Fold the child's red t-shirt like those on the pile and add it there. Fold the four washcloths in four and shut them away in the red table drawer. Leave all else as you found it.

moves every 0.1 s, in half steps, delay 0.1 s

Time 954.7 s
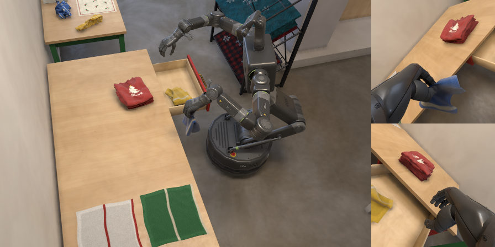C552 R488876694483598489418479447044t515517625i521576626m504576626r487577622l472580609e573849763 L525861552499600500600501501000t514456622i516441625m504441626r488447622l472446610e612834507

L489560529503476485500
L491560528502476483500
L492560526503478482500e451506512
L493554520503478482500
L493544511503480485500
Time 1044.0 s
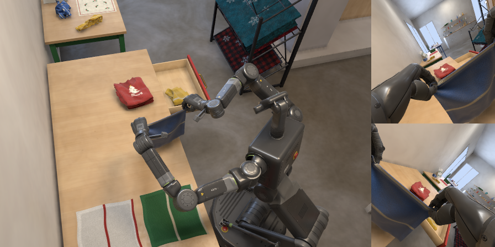C552 R517832534472592529436460566000t516544622i522556625m504553624r487551622l473553610e594798568 L465836504503587550531547417000t515454622i520441625m504442624r488446622l472445609e515835407

R535496445e500468461 L533496446
R534498448499500498500e503464457 L534496448
R534498448e502468455 L533498446
R534498448499500498500e505466453 L534498448497500499500
R529498455e504474459 L529498455
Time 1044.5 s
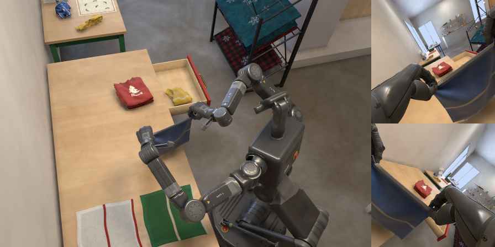C552 R526832519473592527436462566000t516544622i522556625m504553624r487551622l473553610e596788557 L474836489504588548531545416000t515454622i520441625m504442624r488446622l472445609e524835392

R522496466499500498500 L522496466
R513498483 L513498483
L506498494
hold
L503496501
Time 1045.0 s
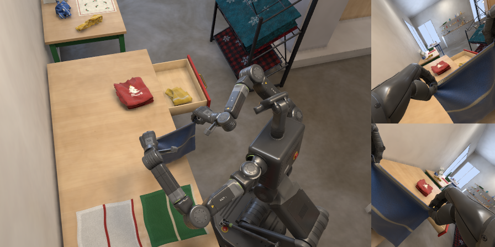C552 R528832515474593527435462566000t516544622i522556625m504553624r487551622l473553610e596786554 L476836484505588548531544416000t515454622i520441625m504442624r488446622l472445609e527835389

hold
hold
hold
hold
hold
